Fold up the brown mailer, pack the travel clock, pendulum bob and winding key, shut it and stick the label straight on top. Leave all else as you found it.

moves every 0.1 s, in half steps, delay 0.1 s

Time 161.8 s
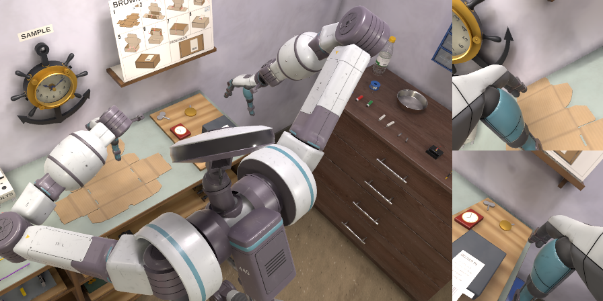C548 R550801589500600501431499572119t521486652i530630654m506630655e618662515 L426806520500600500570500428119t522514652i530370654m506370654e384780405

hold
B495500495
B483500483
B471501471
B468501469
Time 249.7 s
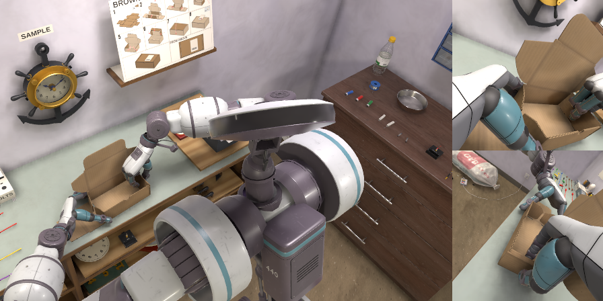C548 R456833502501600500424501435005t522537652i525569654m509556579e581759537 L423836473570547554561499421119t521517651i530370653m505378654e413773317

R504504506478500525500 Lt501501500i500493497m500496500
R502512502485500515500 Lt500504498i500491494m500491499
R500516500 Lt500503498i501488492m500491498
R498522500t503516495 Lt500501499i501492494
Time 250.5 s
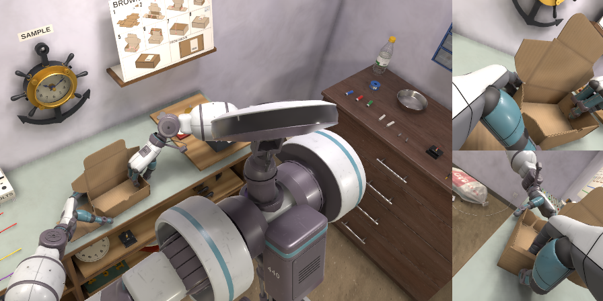C548 R456833502486598489425482436003t523539651i525568653m509557577e591766534 L424836473570547554561499421119t521518650i530362649m505367653e414773318

R500550498 Li500503502
Li500503501
R498546496i502489495 Li500502501
hold
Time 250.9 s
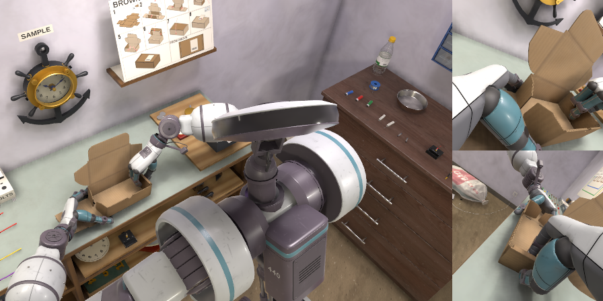C548 R456835503485598490425482436001t522538651i526562651m509556574e591767533 L424837473570547554561499421119t522517650i530367651m505367652e414773318

Lt500499500
hold
hold
L494500506
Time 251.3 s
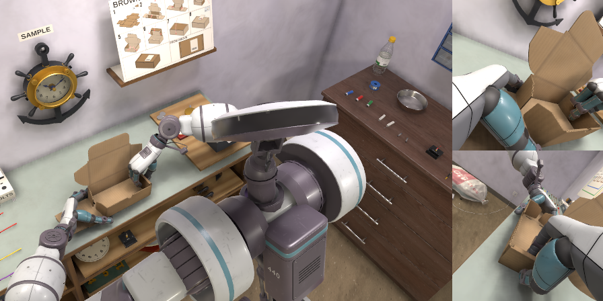C548 R456835503485598490425482436001t522538651i527562651m509556574e591767533 L424836473570547554561499421119t522517650i530367652m505367652e414773318

L494498506
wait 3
R498540496
R498544496
R498546496
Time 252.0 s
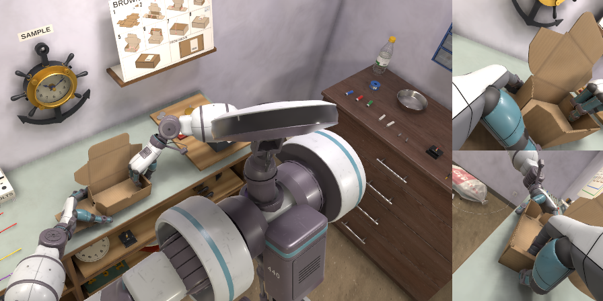C548 R456835503485598490425482436001t522538652i527562651m509556574e591767533 L424836473570547554561499421119t522517650i530367652m505367652e413773318

R498548496
L494504504
hold
hold
Lt499501500
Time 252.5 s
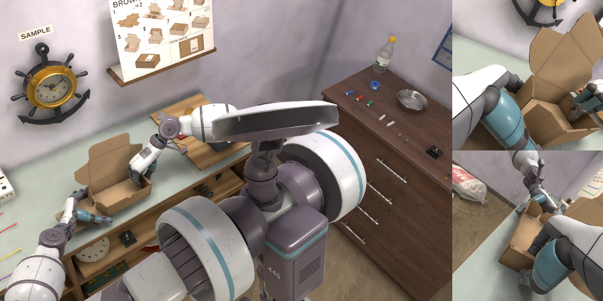C548 R456835503485598491425482436001t522538652i527562651m509556574e591767533 L424836473570547554561499421119t522517650i530367652m505367652e413773318

R500546496t501514497i501492497m500500503
R504532498496498494500t500505499i500497499m500500502
R510516499499496490500t500499500i500501500m500500501e492492505
R508506499499498490500 Lt499499500
R504496496501500492500i500500499 Lt499498500
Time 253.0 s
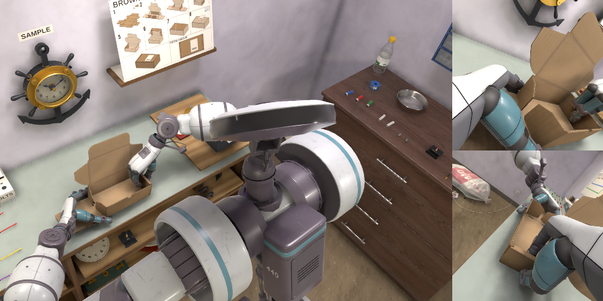C548 R457835503489599491426486434003t522537652i527564652m509556574e590765534 L423836473570547554562499421119t522518650i530367652m505367652e413773318

R502490496505500492500t501499500
R498488494507500490500t500497500i499504500m500499502
R495494492509500491500t500492500i498515502m500500505
R495502492509498489500t500488501i497522503m500499507 Lt500501500
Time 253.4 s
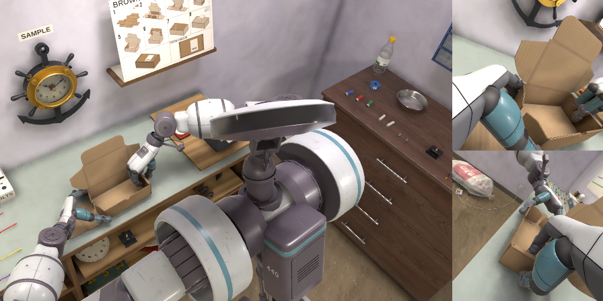C548 R457833502495600495425493434006t522534652i526566651m509556575e587762536 L423835473570547554561500421119t521516650i530367652m505367652e413772318

R495504492509500489500t500490501i497519503m500499512
R495506492509500489500t499496501i497511501m500500509
R495508492509500489500i498505501m500500508
R495510492509500491500t499502500m499500506
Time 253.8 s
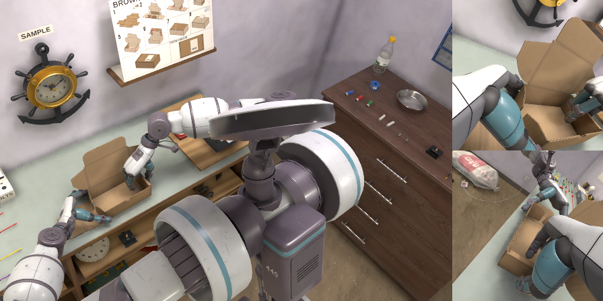C548 R456833501503600501425504434027t522524653i522588654m509555587e582759537 L423836473570547554561499421119t521517650i530367652m505367652e413773318

R496516494507500492500t500502500m499500503
R498518496504500494500m500500502
R500522498m500500502e490500497
R502528498
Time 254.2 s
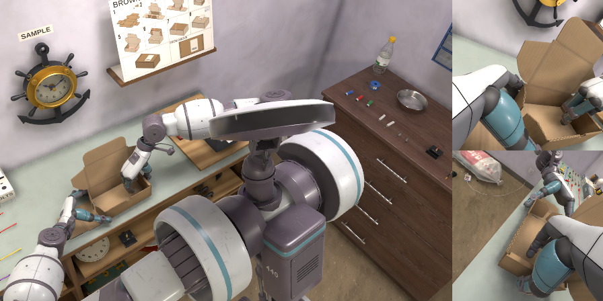C548 R455836500508599506425510434026t521525653i522589655m509554592e577759537 L423836473570547554561499421119t521517650i530367652m505367652e413773318

Ri500502500m500500501
R504528500t500502500
Rt500503500
Ri499504501
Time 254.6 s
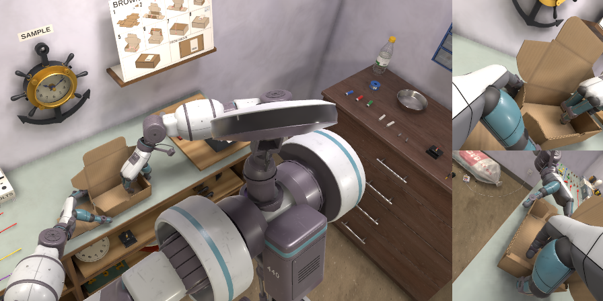C548 R455836500507600505425508434026t521524653i522587654m509554593e577759536 L424836473570547554561499421119t521517650i530367652m505367652e414773318

Rt500504500i499505501
R506528500t500505500
R506530500i499506502
hold
R506532500t500505499i499507501
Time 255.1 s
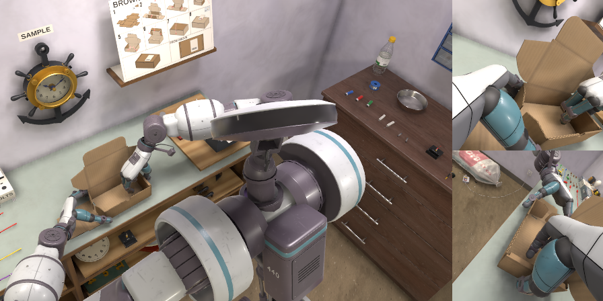C548 R455836500506600504425507434026t521524654i522587654m509554593e577759536 L424836473570547554561499421119t521517650i530367652m505367652e413773318

Rt500506499i499507501
Ri499508501
Ri499508502
Rt500506499
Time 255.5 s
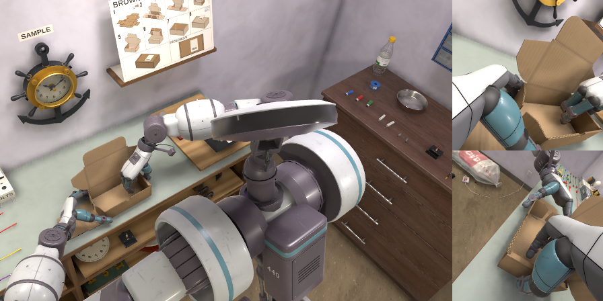C548 R455836500506600504425507434025t521525653i522588654m509554593e578759536 L424836473570547554561499421119t521517650i530367652m505367652e413773318

Ri499509502 Lt501502499i500498498m500498499
L494500498t501505497i500494496m500495497
L488498493t500509495i500490494m500491495
Ri499510502 L479498487t502510494i500489493m500490493
Rt501506499 L469496478t498510494i500490493m501490493
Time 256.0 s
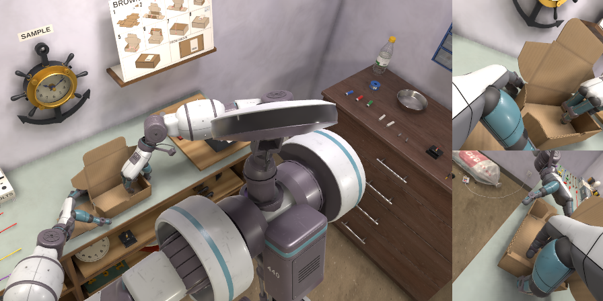C548 R455836500506600504425507434025t521526653i522588654m509554593e578759536 L423836472570547554561499421119t522524646i530360647m505360649e414772317

L450492463t499507496
Ri499511501 L435488446496500504500i500497498e496464464
L426474439487502517500m500499499e468414466
L428462443478506531500
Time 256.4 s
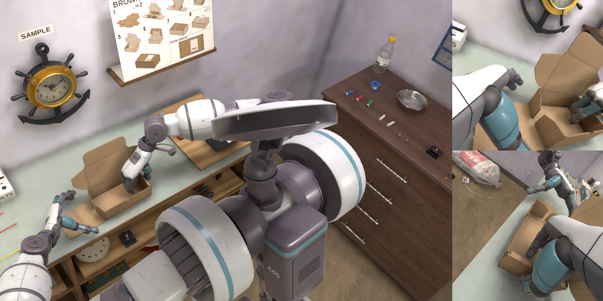C548 R455836500506600504425507434025t521526653i522588654m509554593e578759536 L412833462569550553561499421119t521532642i530352642m506352643e414769311

Ri498512502 L437458452475512538500e457386481
L450464461475518538500e473416488
L466474476482530535500e482456503
L477478488486540531500
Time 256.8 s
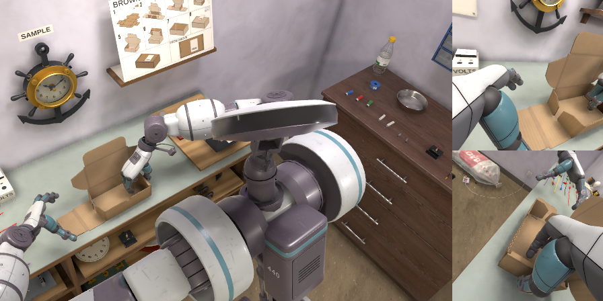C548 R456836500506600504425507434025t521526653i522589655m509554593e578759536 L400826452556574536553502415119t521533642i530352642m506352642e406747307

Ri498512502 L486486497490546525500
L490486503492548524500
Ri498513501 L492490503492548524500
R502534498i498514501 L494488504492546524500
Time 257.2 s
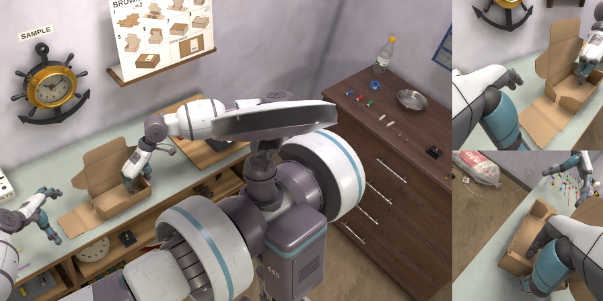C548 R455836500505600504425506434024t521526653i522588655m509554593e578759536 L397823450548586514521504402119t521533641i530352642m506352642e404747311

R502532498 L494490502493540520500
Rt500506500i498515501 L496494504495532514500
L496498502495518508500
Ri498515500
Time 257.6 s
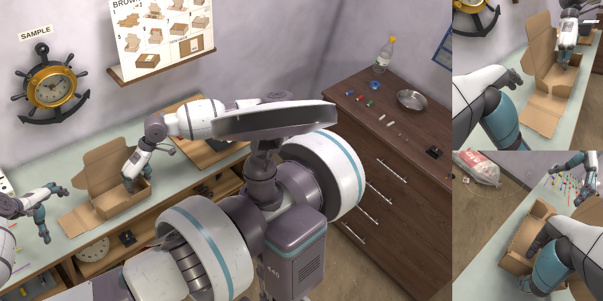C548 R455836500506600504425507434024t521527653i522588655m509554593e578759536 L396821449538593499494501400119t521533641i530352642m506352642e401749318

hold
hold
Rt501504499
Ri498514501
L498506502
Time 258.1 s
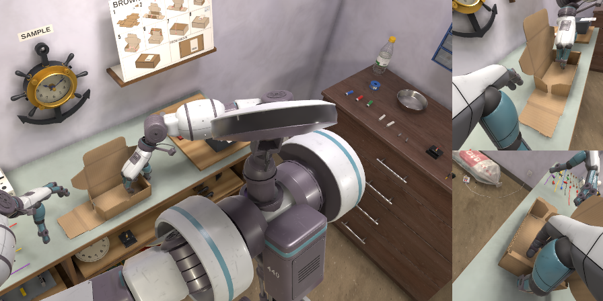C548 R456836500506600504425507434024t521527653i522590654m509554593e578759536 L396821449537593497493500400119t521533641i530352642m506352642e401749319

hold
hold
Rt500503499
Ri498514502
hold
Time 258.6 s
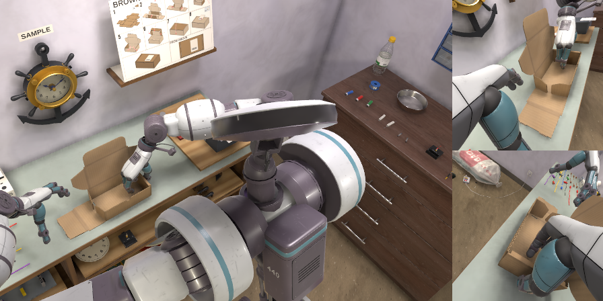C548 R456836500506600504425507434025t521527653i522590654m509554593e578759536 L396821449537593497493500400119t521533641i530352642m506352642e401749319

Rt501503500i498515502 Lt506496502i500498499m500499500
Lt540473508i502490495m500492500
Lt571436499i504481488m500479497
Lt574401476i506477482m500471491
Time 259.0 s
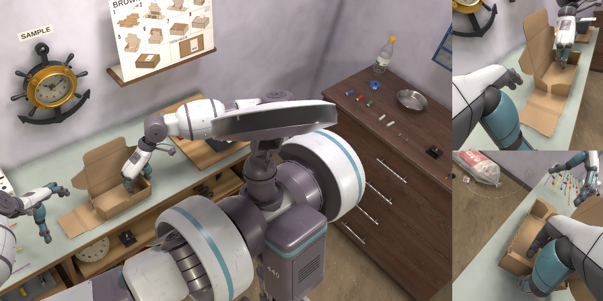C548 R456836500506600504425507434025t521526653i522589655m509554593e578759536 L396821449537593498493500400119t533526645i530349640m506349643e401749319

Lt536385452i505483485m500470484
Ri498516501 Lt485399451i504489489
Lt471439468
Lt477476489i501499500m500499500
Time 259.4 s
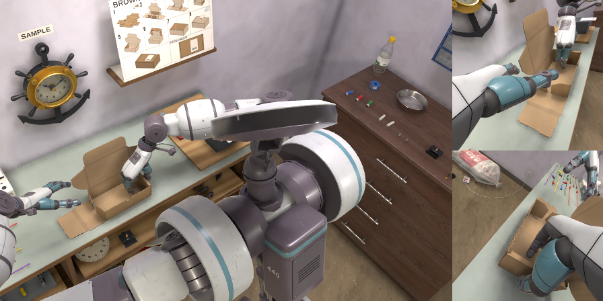C548 R456836500506600504425507434025t521526653i522589655m509554593e578759536 L396821449537593497494500400060t603400604i537325622m506314628e401749319

Lt491501507i501508509m500525520
Lt488513518i502524521m501596525
Ri498517501 Lt478521522i503530523m501632479
Lt470521516i502529519m501604433
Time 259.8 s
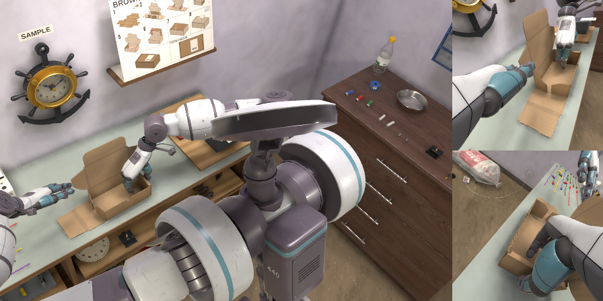C548 R456836500506600504425507434025t521526653i522589655m509554593e578759536 L396821449537593497493500400021t577381601i539333630m506347650e401749319

Lt476514507i500519510m501544435
Lt488507501i499511505
Lt495504500m500500492
Rt500503499 Lt499503502m500499494
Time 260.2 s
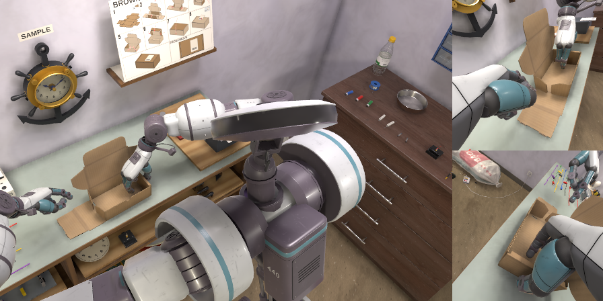C548 R456836500506600504425507434025t521526653i522589655m509554593e578759536 L396821449537593498493500400000t546401617i540362649m508451586e401749319

L488508495500508504500t500502501
L475514486501524510500t500501500
L463518480501536518500
Ri498518501 L457522477500544524500e492502524
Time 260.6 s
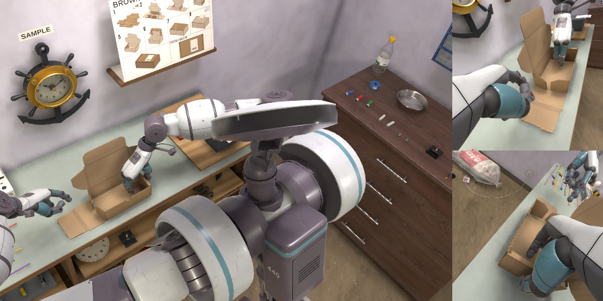C548 R456836500506600504425507434025t521526653i522589655m509554593e578759536 L394822447534594495486500401000t545404617i540364650m508450581e401750320

L456522475502550526500t499500500
Rt500503500 L455522477502552526500
L457522479500550526500
L459520479498550526500
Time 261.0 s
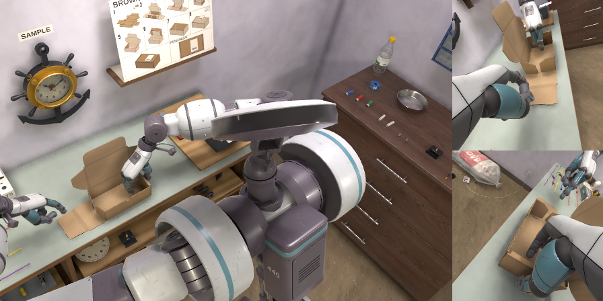C548 R456836500506600504425507434025t521526653i522589655m509554593e578759536 L385826442513599490453497412000t544404617i540364650m508450580e400751324

L465518484498546524500
Rt501502500 L473514488501538520500
L483512491499526514500
hold
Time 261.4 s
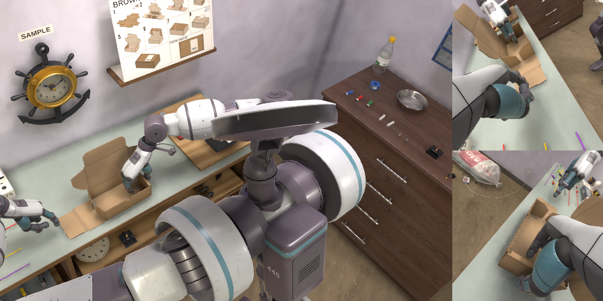C548 R456836500506600504425507434025t521526653i522589655m509554593e578759536 L377829438492599490428487432000t544404617i540364650m508450580e399751328

Rt500502500 L496504502500504502500
Ri498519501 L496504502500500500500
L496504502
L498512502
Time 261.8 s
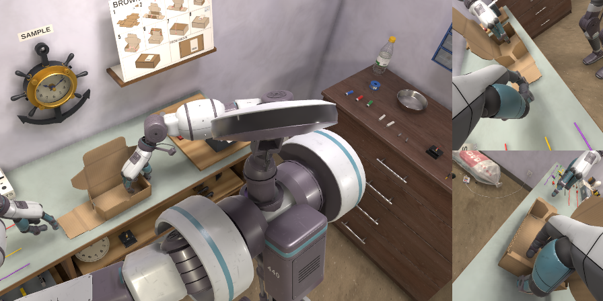C548 R456836500506600504425507434025t521526653i522589655m509554593e578759536 L376830437488599490425485436000t544404617i540364650m508450580e399751328

L500528504
L502538504
L502540506e499508508
L500530506
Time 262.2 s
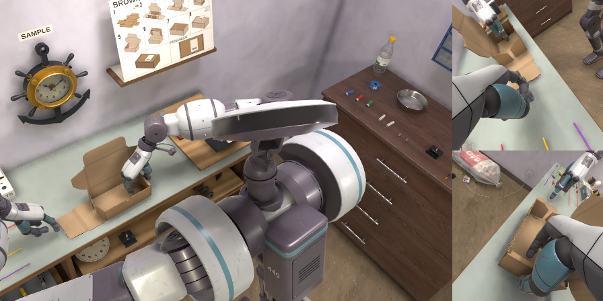C548 R456836500506600504425507434025t521526653i522589655m509554593e578759536 L376834438488599490425485436000t544404617i540364650m508450580e399753329

hold
Ri498519500
hold
Rt500502499
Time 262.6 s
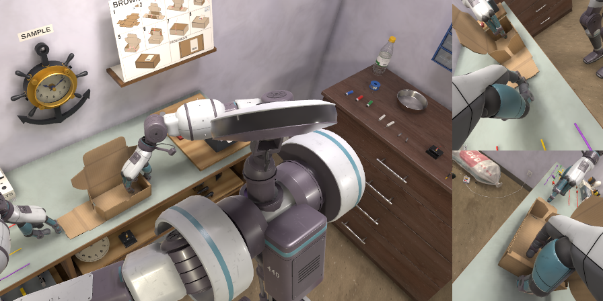C548 R456836500506600504425507434025t521526653i522590655m509554593e578759537 L377837438488599490425485436000t544404617i540364650m508450580e399754330

hold
L498506500
Rt500504500i499505501 L498508500
Rt500508499i500496500m500500497 L498510502
Rt501513498i501491499m500499496 L500508506
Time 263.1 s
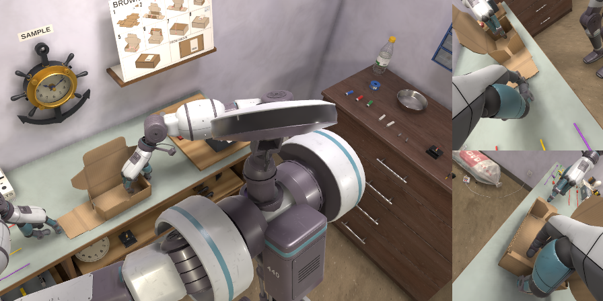C548 R456836500506600504425507434025t521527653i522590654m509554593e578759536 L377838438488599490425485436000t544404617i540364650m508450580e399754330

R502530498t501514498i501490499 L505508508
R504532498t501514498i501492499m500500496 L509508511
Rt501513498m500500496 L511508513i500499500
Rt501512498i501495500m500500496 L509508513
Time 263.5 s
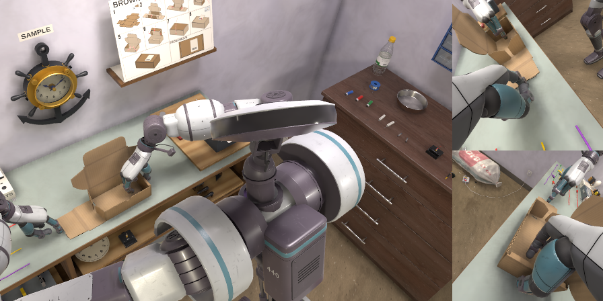C548 R455836500506600504425507435025t521525653i522587653m509554589e577759536 L378838439489599491425486435000t544404617i540365650m508450580e399755331

Rt501511498m500500496 L509508511i501498499
Ri500496500m500500496 L507508509
Rt500510498i500497500m500500496 Li500494498
Rm500500497 L504508506
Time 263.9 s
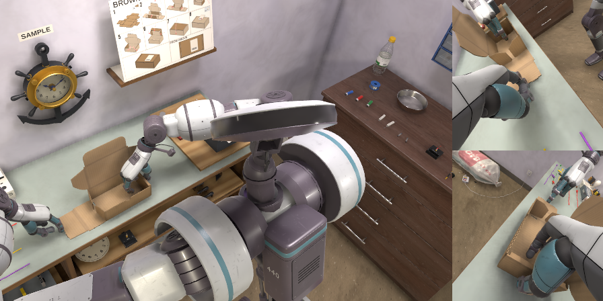C548 R455836500506600504425507435025t521525653i522587653m509554583e577759536 L380838441489599491425486435000t544404617i540369651m508450580e399755331

Rt500511498i500496500m500501497 Li500491497
Rt501514498i501494500
Rt501516498i501492500m500502498 L502498504i501490496
L505490508493500508500i501489496
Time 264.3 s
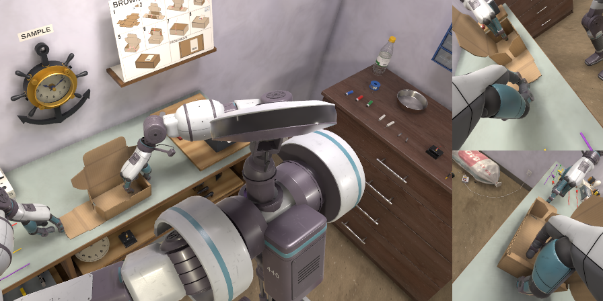C548 R455836500506600504425507435026t521525653i522587653m509555579e577759536 L380838441489599491425486436000t544404617i540370652m508450580e399755331

R506532500504498494500t501515498i501493500 L511482513489500511500i501488495
Rt501513498i501496499 L513476515489500513500i501487495
Rt500510499i500498500 L511472515489500513500
Rt500508499i500500501m500500501 L511472515489500511500i502485494
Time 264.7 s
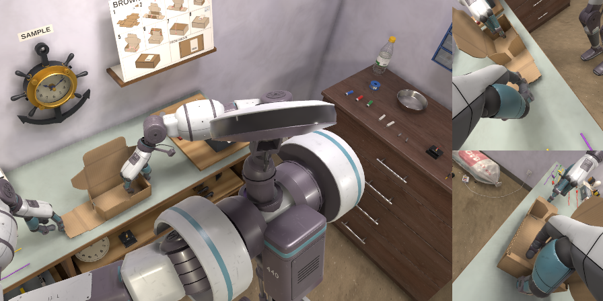C548 R455836500506600504425507434026t521524653i522586654m509556578e577759536 L380834441482597485426477437000t544404617i539370652m508450580e398753332

Rt500509499i500499501m500499502 L513472517489500509500i502485494
L517472517491500509500i502484493
Rt500509499 L519472519493500508500i502483493
Rt500508499i500501500m500500501 L521474521496500504500i502483492
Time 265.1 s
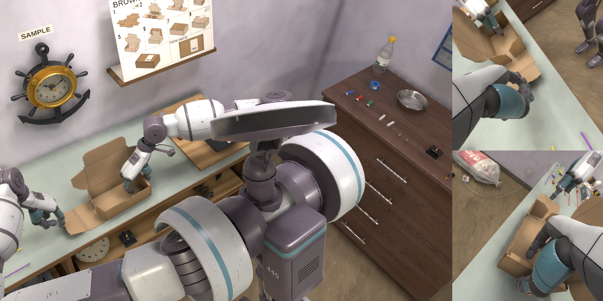C548 R455836500506600505425507434026t521524653i522586654m509555580e577759536 L382827443474594478428466439000t544404617i540368651m508450580e397751335

Rm500500502 L523478524496500502500i502482492
Rt500507499 L525484524
Rt500509499i500499501m500500502 L527490524i502482492
Rt501513498i501495500m500500501 L526498526i502483491
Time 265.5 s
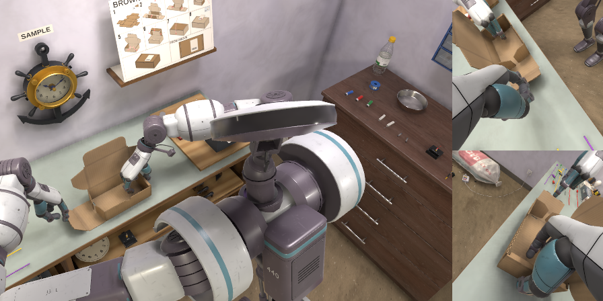C548 R455836500506600505425508435026t521524653i523587653m509555582e577759536 L385821446471593476429463440000t544404617i540366651m508450580e396750338

R506534502t501517497i501492499m500500499 L522500526i501489494
Rm500500497 L523498524i500495497
Rt501516497 L517502519i500499500
Ri501492500 L507504511
